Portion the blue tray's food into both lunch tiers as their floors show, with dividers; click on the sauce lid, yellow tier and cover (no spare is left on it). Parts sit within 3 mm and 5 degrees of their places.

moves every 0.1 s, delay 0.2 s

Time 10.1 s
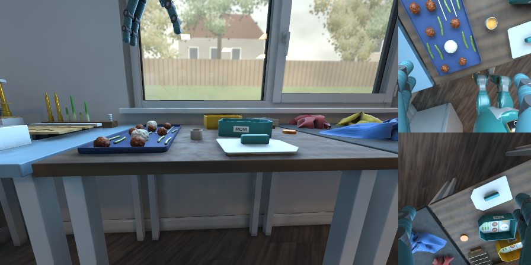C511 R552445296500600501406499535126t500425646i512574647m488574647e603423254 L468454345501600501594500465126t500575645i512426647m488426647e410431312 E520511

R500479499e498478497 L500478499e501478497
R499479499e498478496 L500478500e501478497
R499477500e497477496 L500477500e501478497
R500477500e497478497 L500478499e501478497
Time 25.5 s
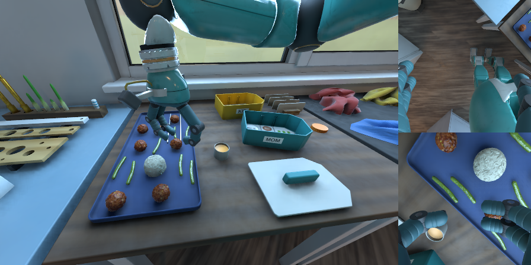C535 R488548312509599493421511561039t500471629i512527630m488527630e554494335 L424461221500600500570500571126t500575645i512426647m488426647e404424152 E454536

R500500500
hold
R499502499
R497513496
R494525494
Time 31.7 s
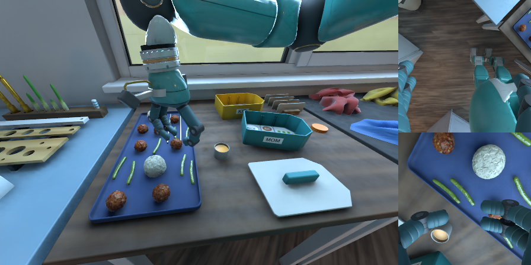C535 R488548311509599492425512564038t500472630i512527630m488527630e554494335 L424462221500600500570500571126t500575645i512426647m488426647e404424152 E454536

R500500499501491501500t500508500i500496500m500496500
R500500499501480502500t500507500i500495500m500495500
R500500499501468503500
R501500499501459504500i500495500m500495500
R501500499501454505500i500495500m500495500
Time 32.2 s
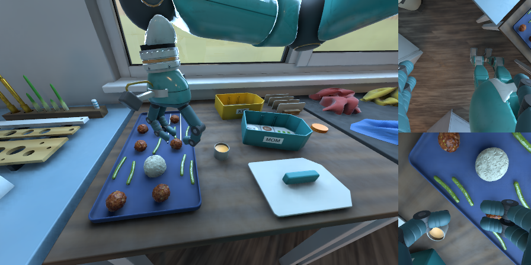C535 R488548311509599494416511553032t500476629i512525630m488525630e554494336 L424462221500600500570500571126t500575645i512426647m488426647e404424152 E454536

R501500499500452505500t500501500
R501500499499451505500t500499500i500500501m500500501
R501500499498451505500t500500499i500499500m500499500
R501500499497451504500t500502500
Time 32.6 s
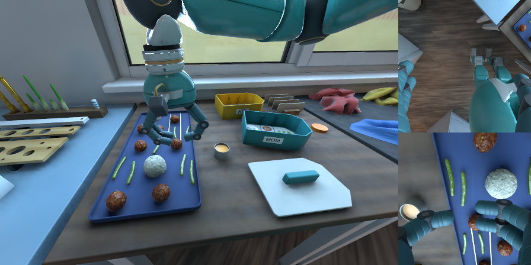C535 R488548311504600500401504490024t500479629i512520630m488520630e556491337 L424462221500600500570500571126t500575645i512426647m488426647e404424152 E454536

R501500499496451504500t500501499i500498499m500498499
R501500499496452503500t500502501i500499500m500499500
R501500500496451502500t500501500i500498500m500498500
R500499500495451502500i500500501m500500501
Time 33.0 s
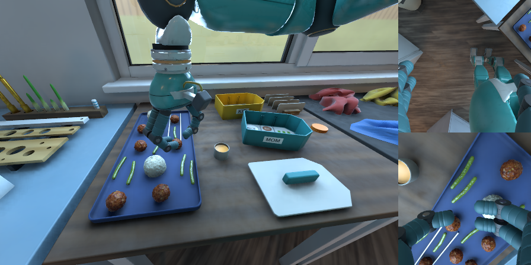C535 R489548310497600497433496426022t500480629i512519630m488519630e560487338 L424462221500600500570500571126t500575645i512426647m488426647e404424152 E454536

R499499500494451501500
R500500499494451500500i500501500m500501500
R500500499495450499500
R499500499496451498500
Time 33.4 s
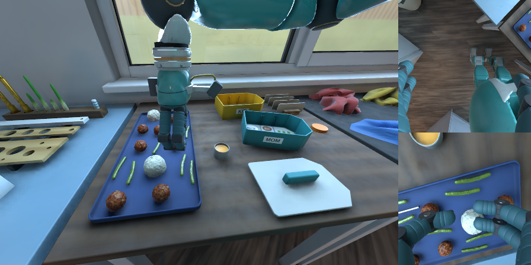C535 R489547310500599489499489401021t500481629i512518631m488518631e560485338 L424462221500600500570500571126t500575645i512426647m488426647e404424152 E454536

R499500499496452497500e478496501
R499500499496453496500
R499499500497458496500
R500499499498468497500
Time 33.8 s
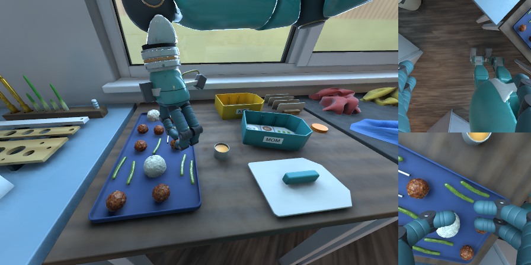C535 R489548309513598486565481427021t500481629i512519631m488519631e553484338 L424462221500600500570500571126t500575645i512426647m488426647e404424152 E454536

R500500499499478499500
R500501499500489499500
R500500500
R500499500500500500500
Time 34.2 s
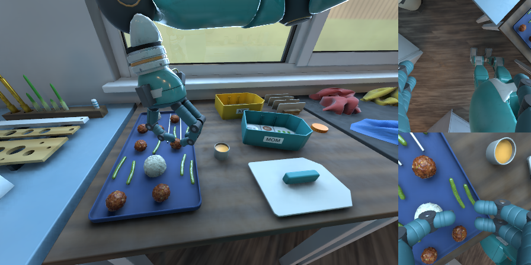C535 R489547309522597492591476467021t500481629i512519631m488519631e546483338 L424461221500600500570500571126t500575645i512426647m488426647e404424152 E454536

hold
R500502501
R501514505
R502527508
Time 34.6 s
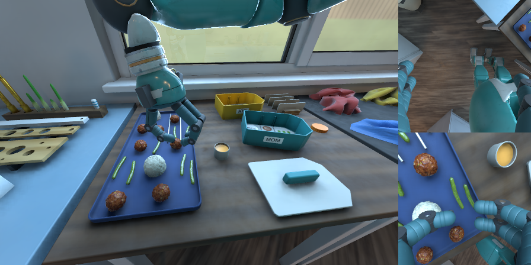C535 R489547309523597492592476470021t500481629i512519631m488519631e545483338 L424461221500600500570500571126t500575645i512426647m488426647e404424152 E454536

R502533507
R501532505500500501500
R500525502
R500517500
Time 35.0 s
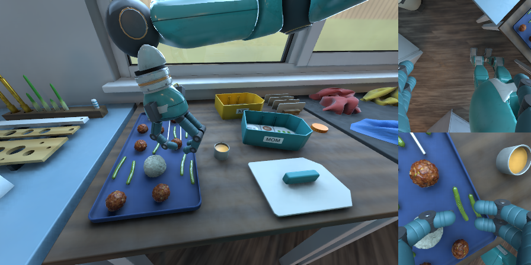C535 R490557311523597492592475470021t500481629i512519631m488519631e546488337 L424461221500600500570500571126t500575645i512426647m488426647e404424152 E454536

R500508500
R500503500
hold
R500500500t500504501i500496500m500496500
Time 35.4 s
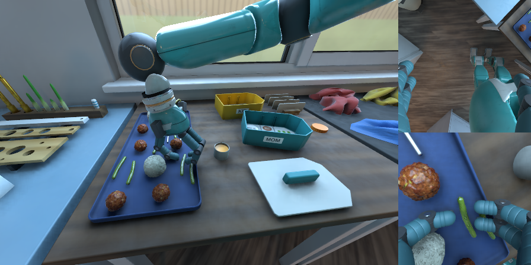C535 R490565312523597492592476470021t500481629i512519631m488519631e547492336 L424461221500600500570500571126t500575645i512426647m488426647e404424152 E454536

Rt500505501i500495500m500495500
Ri500495500m500495500
Rt500504500i500495500m500495500
Ri500495500m500495500
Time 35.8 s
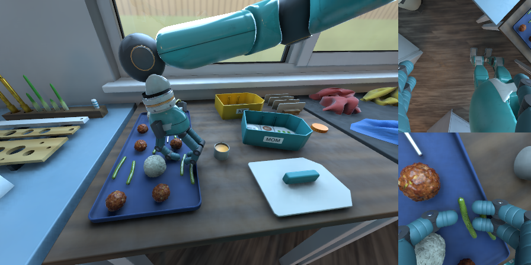C535 R490565312523597492592476470014t500484630i512515631m488516631e547492336 L424461221500600500570500571126t500575645i512426647m488426647e404424152 E454536

Rt500503500i500495500m500495500
Rt500504500i500495500m500495500
Ri500495500m500495500
Rt500499499i500495500m500495500
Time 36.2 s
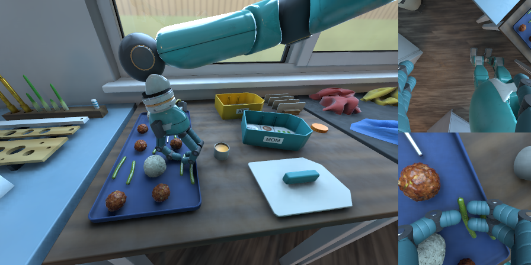C535 R490565312522597492592476470006t500487630i512510631m488510631e547492336 L424461221500600500570500571126t500575645i512426647m488426647e404424152 E454536

Rt500500499i500499499m500500499
Rt500502498i500498498m500500499
hold
R500500500t500504499i500497499m500499500
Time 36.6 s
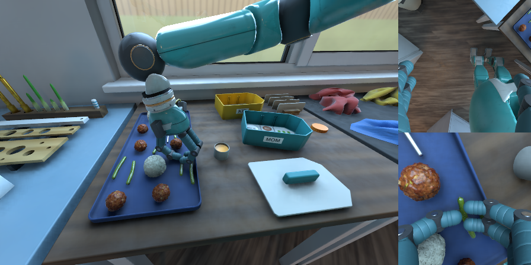C535 R490565312522597492592476470001t500488629i512507631m488506630e547491336 L424461221500600500570500571126t500575645i512426647m488426647e404424152 E454536

R500497500t500503499i500497498
R500494500
R500492500t500502499m500499500
R500489500i500499500m500499500
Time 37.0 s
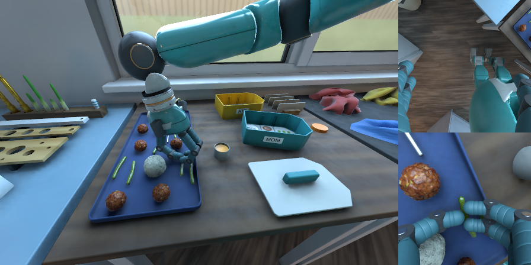C535 R490564312522597492592476470000t500491628i512506630m488506630e547491336 L424461221500600500570500571126t500575645i512426647m488426647e404424152 E454536

R500486500
R500486500t500501500i500499500m500499500
R500491500i500499500
Rt500501500m500499500
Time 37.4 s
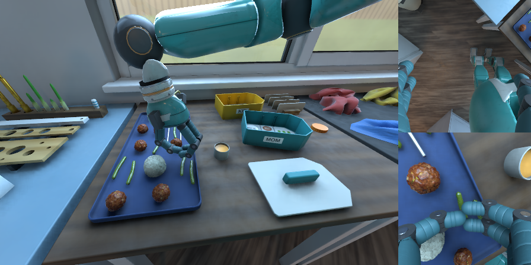C535 R490559312522597492592476470000t500493628i512505629m488505630e547489337 L424461221500600500570500571126t500575645i512426647m488426647e404424152 E454536

Rt500501500i500499500
hold
Ri500499500m500499500
hold
Rt500497500i500503500m500503500
Rt500492501i500509501m500509501
Rt500489502i500512501m500512501
Rt500491501i500510501m500510501
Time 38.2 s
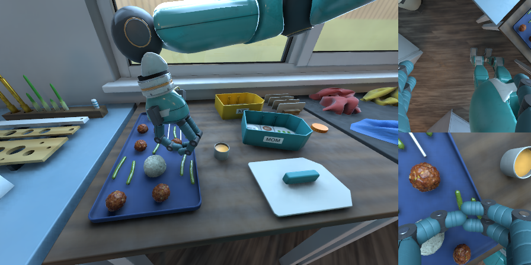C535 R490557312522597492592476470000t500493628i512504630m488505630e547488337 L424461221500600500570500571126t500575645i512426647m488426647e404424152 E454536

hold
Ri500503500
hold
hold
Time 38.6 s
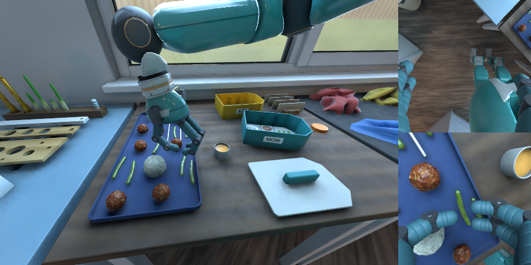C535 R490557312522597492592476470016t500483629i512516631m488516631e547488337 L424461221500600500570500571126t500575645i512426647m488426647e404424152 E454536

hold
R500499500
R500495500
R500491500
R500488500
R500486499t500499500i500502500m500502499
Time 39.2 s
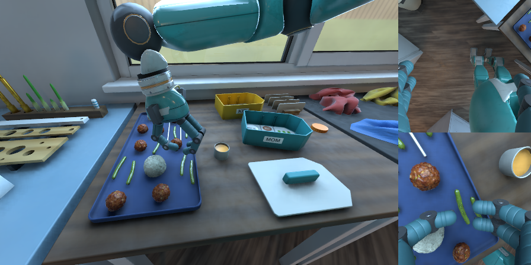C535 R490556312522597492592476470018t500482629i512517630m488517631e547487337 L424461221500600500570500571126t500575645i512426647m488426647e404424152 E454536

R499482495
R498482492m500502500
R498489495
R499497498500500499500
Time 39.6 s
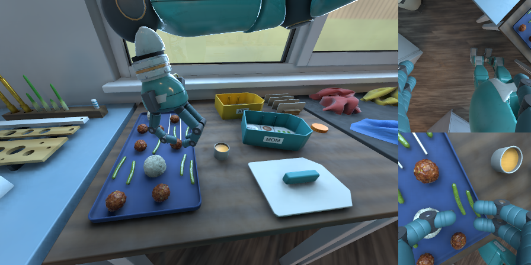C535 R489549311522597492592476470020t500481629i512518631m488518630e547485338 L424461221500600500570500571126t500575645i512426647m488426647e404424152 E454536

hold
hold
R501514503
R502527506500501500500
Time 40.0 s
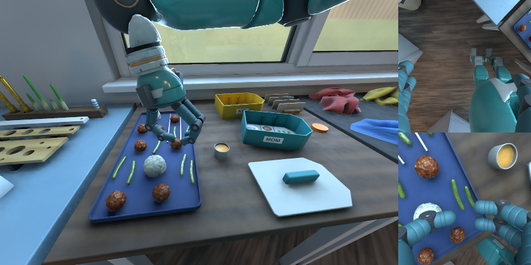C535 R489547310523597492592476470021t500481629i512519631m488519631e546484338 L424461221500600500570500571126t500575645i512426647m488426647e404424152 E454536

R503534506
R501532504500501501500
R501525502
R500517501
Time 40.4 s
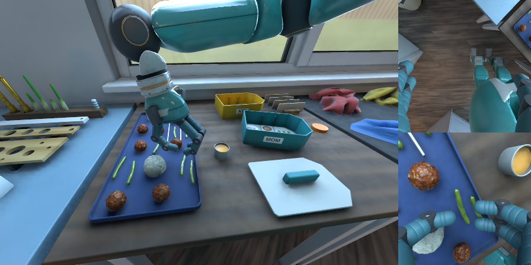C535 R490559312523597492592475469021t500481629i512519631m488519631e547488337 L424461221500600500570500571126t500575645i512426647m488426647e404424152 E454536

R500508500
hold
R500500500
Rt500504500i500496500m500496500
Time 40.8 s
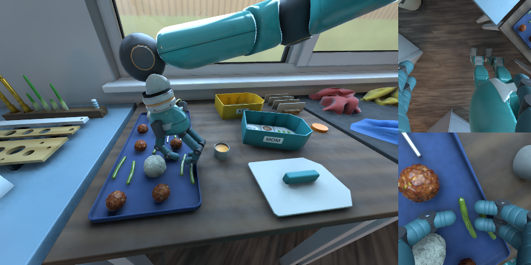C535 R490565312523597492592476468021t500481629i512519631m488519631e547492336 L424461221500600500570500571126t500575645i512426647m488426647e404424152 E454536

Rt500505500i500495500m500495500
Ri500495500m500495500
Rt500504500i500495500m500495500
Ri500495500m500495500
Rt500503500i500495500m500495500
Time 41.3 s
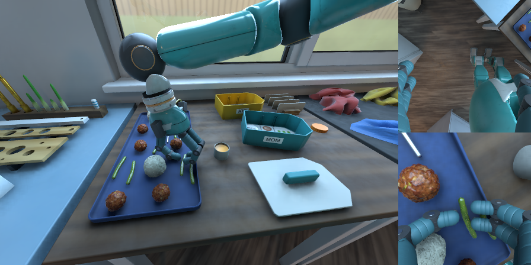C535 R490565312522597492592476468012t500485629i512514631m488514631e547492336 L424461221500600500570500571126t500575645i512426647m488426647e404424152 E454536

Rt500503500i500495500m500495500
Rt500503500i500495500m500495500
Rt500499500i500495500m500495500
Rt500500499i500500499m500500499
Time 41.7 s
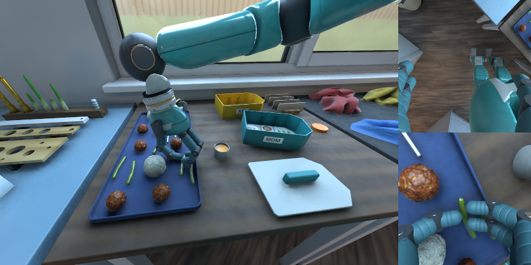C535 R490565312522597492592476468003t500489629i512509631m488509630e547492336 L424461221500600500570500571126t500575645i512426647m488426647e404424152 E454536

Rt500502498i500498498m500500499
Ri500499498
R500500500t500503499i500498499m500499500
R500497500
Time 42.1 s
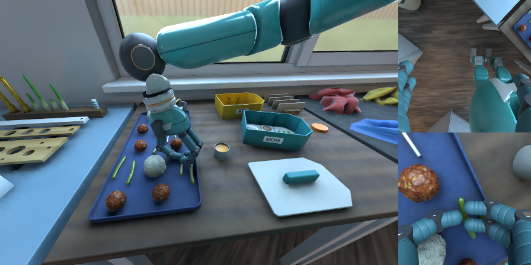C535 R490565312522597492592476468001t500489629i512507630m488507630e547492336 L424461221500600500570500571126t500575645i512426647m488426647e404424152 E454536

R500495500i500497499
R500491500t500502500m500499500
R500489500m500499500
R500486500i500499500m500498500
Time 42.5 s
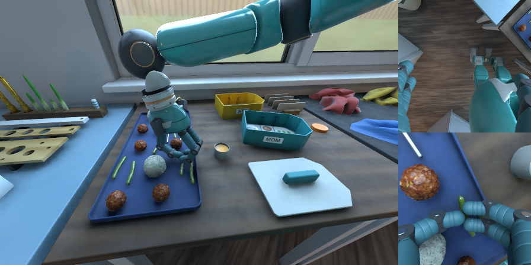C535 R490563312522597492592476468000t500491628i512505629m488506630e547491336 L424461221500600500570500571126t500575645i512426647m488426647e404424152 E454536

R500486500t500501500i500499500
R500491500
R500497500t500501500i500498500
Rm500499500
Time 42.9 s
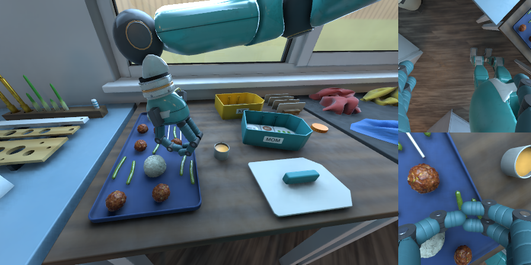C535 R490558312522597492592476468000t500493628i512504629m488504630e547489337 L424461221500600500570500571126t500575645i512426647m488426647e404424152 E454536

Rt500501500
hold
Rt500499500i500502500m500502500
Rt500494501i500508501m500508501
Rt500490502i500513501m500512501
Rt500490501m500511501
hold
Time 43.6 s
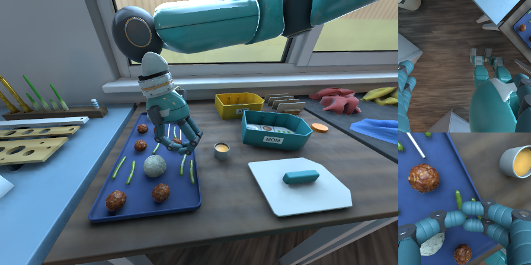C535 R490557312522597492592476468000t500492629i512505630m488506630e547488337 L424461221500600500570500571126t500575645i512426647m488426647e404424152 E454536

hold
hold
hold
hold
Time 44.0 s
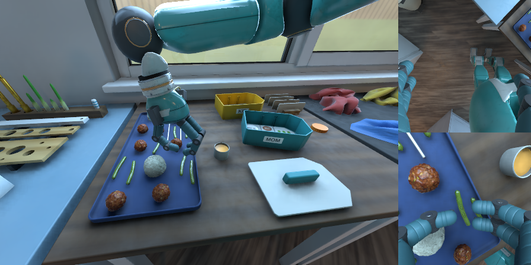C535 R490557312522597492592476468018t500482629i512516631m488516631e547488337 L424461221500600500570500571126t500575645i512426647m488426647e404424152 E454536

hold
R500496500
R500492500
R500489500
R500487500t500499500i500502500m500502500
R499483496
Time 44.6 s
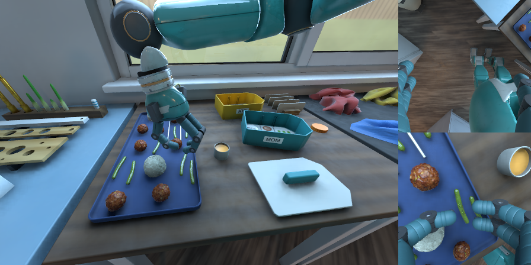C535 R490555312522597492592476468018t500482630i512517631m488517631e548487337 L424461221500600500570500571126t500575645i512426647m488426647e404424152 E454536

R498481492
R498486493
R499495497500500499500
hold
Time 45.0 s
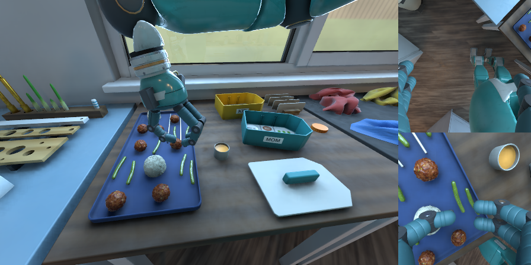C535 R489548310522597492592477468021t500481629i512518631m488518631e547484338 L424461221500600500570500571126t500575645i512426647m488426647e404424152 E454536

hold
R501514504500501500500
R502527506500502500500
R502533506500502500500
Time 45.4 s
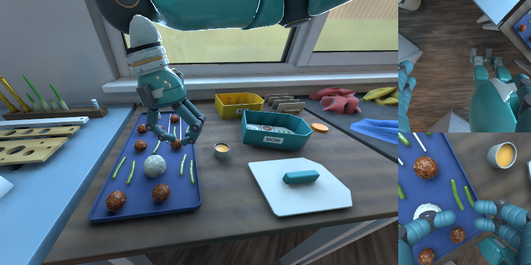C535 R489548310523597492592476468021t500481629i512518631m488518631e546484338 L424461221500600500570500571126t500575645i512426647m488426647e404424152 E454536

R501532504500501501500
R501526502
R500517501
R499508500
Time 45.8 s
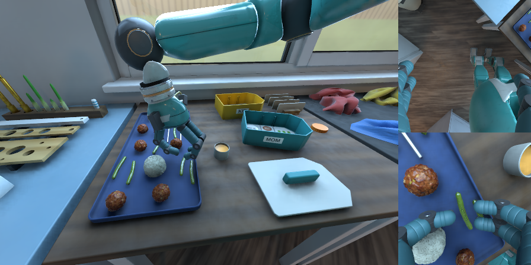C535 R490562312523597491591476466021t500481629i512518631m488518631e547490337 L424461221500600500570500571126t500575645i512426647m488426647e404424152 E454536

hold
hold
Rt500505500i500495500m500495500
Rt500506500m500494500
Ri500495500
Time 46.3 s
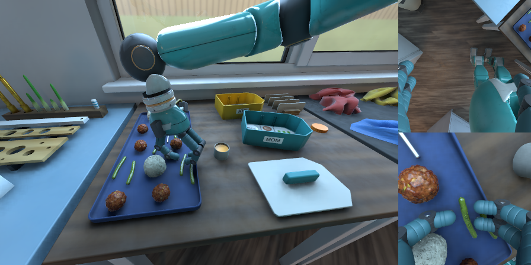C535 R490565312522597491591476466021t500481629i512518631m488518631e547492336 L424461221500600500570500571126t500575645i512426647m488426647e404424152 E454536

Rt500504500i500495500m500494499
Ri500495500m500494499
Rt500503500i500495500m500494500
Rt500503500i500495500m500495500
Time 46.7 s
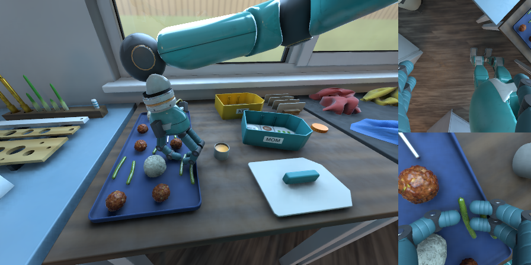C535 R490565312522597491591476466009t500487630i512513631m488513631e547492336 L424461221500600500570500571126t500575645i512426647m488426647e404424152 E454536

Rt500504500i500495500m500495500
Rt500500499i500499499m500499499
Rt500502498i500498498m500497498
Rt500502497m500497497
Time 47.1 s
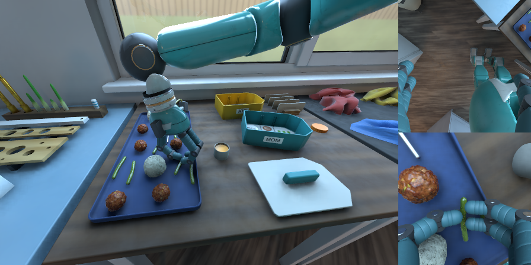C535 R490565312522597492591476466002t500489630i512508631m488508632e547492336 L424461221500600500570500571126t500575645i512426647m488426647e404424152 E454536

R500498500t500504498i500497499m500496498
R500495500
R500491500i500498499
R500488500i500498500
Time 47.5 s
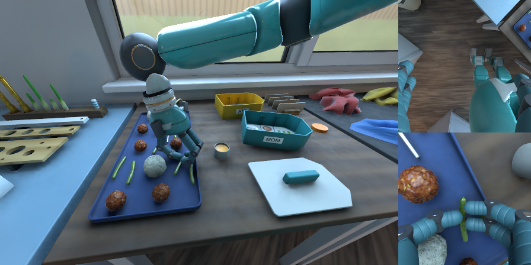C535 R490564312522597491591476466000t500490629i512507630m488507630e547492336 L424461221500600500570500571126t500575645i512426647m488426647e404424152 E454536

R500486500t500501500m500499500
R500486500i500499500m500499500
R500491500t500501500m500498500
R500497500t500501500i500499500
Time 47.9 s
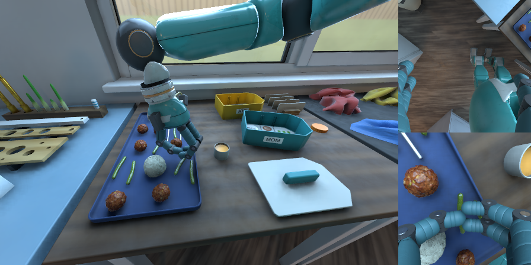C535 R490560312522597492591476466000t500492628i512505630m488504629e548490337 L424461221500600500570500571126t500575645i512426647m488426647e404424152 E454536

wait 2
Ri500500499m500500499
Rt500496500i500505500m500506500
Rt500491502i500511501m500512501
Rt500490501i500512501m500513501
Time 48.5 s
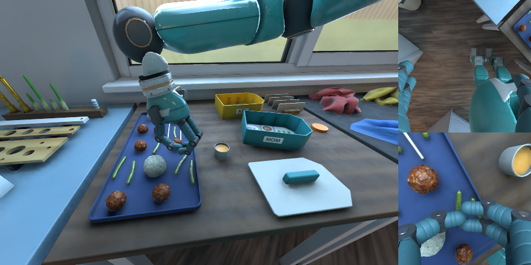C535 R490557312522597492591476466000t500493628i512504630m488503630e548489337 L424461221500600500570500571126t500575645i512426647m488426647e404424152 E454536

Rt500492501
Ri500505500
hold
hold
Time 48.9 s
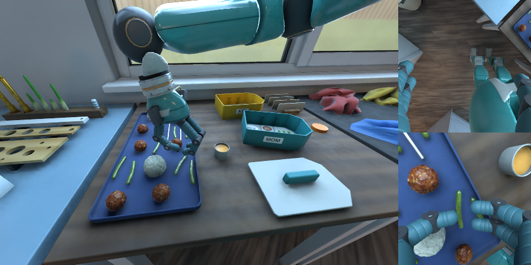C535 R490557312522597492591476466016t500483629i512515631m488516630e548489337 L424461221500600500570500571126t500575645i512426647m488426647e404424152 E454536

R500498500
R500494500
R500490500
R500488500
R495487503501504501500t500492500i500508500m500508500
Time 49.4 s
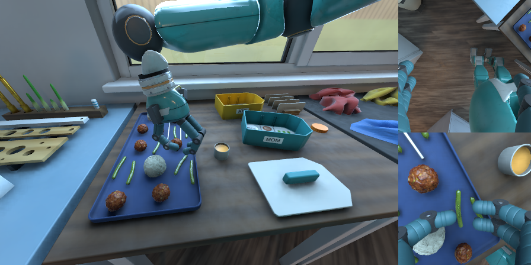C535 R490556312522597491591476466018t500482629i512517630m488517631e548488337 L424461221500600500570500571126t500575645i512426647m488426647e404424152 E454536

R487489507502510504500t500489501i500511500m500511500
R478492512503517507500
R470495517505522509500t500495500
R467495518506522510500
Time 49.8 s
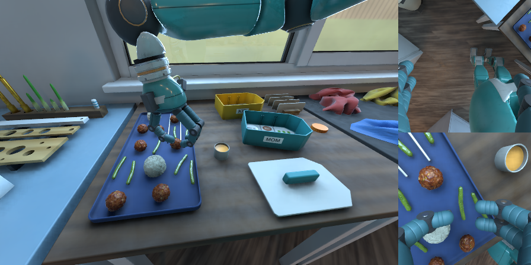C535 R487551313519598491589479459029t500476630i512522631m488522631e548486338 L424461221500600500570500571126t500575645i512426647m488426647e404424152 E454536

R469496516506520509500
R476497513506516506500
R483498508504511504500
R490498505503507503500
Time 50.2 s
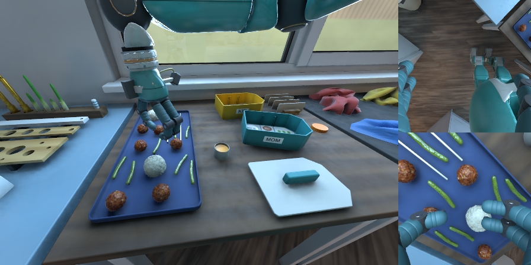C535 R474549321504600495573494432040t500471630i512528631m488528631e545486337 L424461221500600500570500571126t500575645i512426647m488426647e404424152 E454536

hold
hold
hold
R502510501
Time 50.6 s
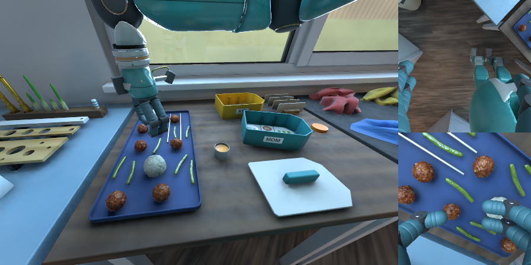C535 R469548324500600500565500424040t500471630i512528631m488528631e542486337 L424461221500600500570500571126t500575645i512426647m488426647e404424152 E454536

R503521503
R503527504
R503528504500500499500
R502526502
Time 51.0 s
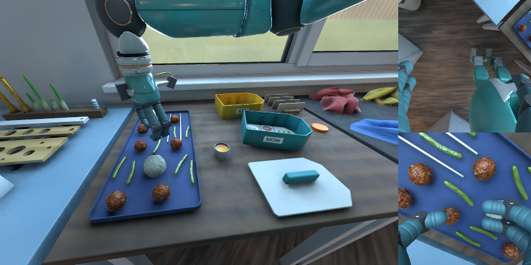C535 R470553324500600500565500424040t500471630i512528631m488528631e543488337 L424461221500600500570500571126t500575645i512426647m488426647e404424152 E454536

R501522501
R500516500
R500511500
R500506500
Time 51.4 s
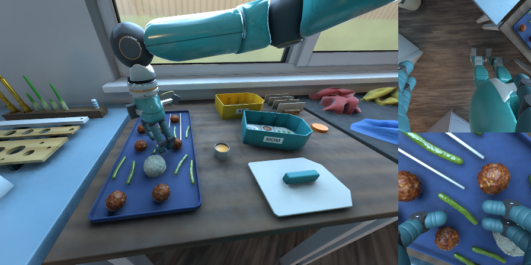C535 R471564325501600500565499424040t500471630i512528631m488528631e543493335 L424461221500600500570500571126t500575645i512426647m488426647e404424152 E454536

hold
hold
Rt500506500i500496500m500496500
Ri500495500
Rm500495500
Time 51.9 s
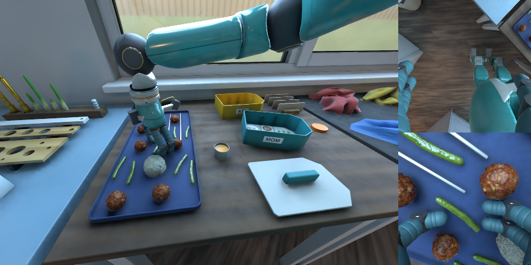C535 R470566325501600500565500424040t500471629i512528630m488528630e543495335 L424461221500600500570500571126t500575645i512426647m488426647e404424152 E454536

Ri500495500m500496500
Ri500496501m500496501
Rt500501501i500496501m500496501
Rt500502501i500496501m500496501
